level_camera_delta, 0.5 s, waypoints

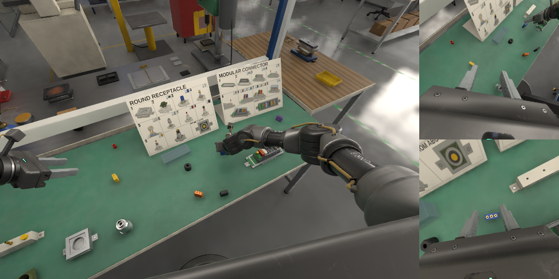R 73 762 554, -12 83 55, 98 0 22, 47. L -427 487 277, 35 79 51, 83 0 -56, 50. Base. Head -11 52. Camera 828, 0 79 62, 100 0 0

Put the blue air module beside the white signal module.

R500530501500500500499 L500500500 B500500500
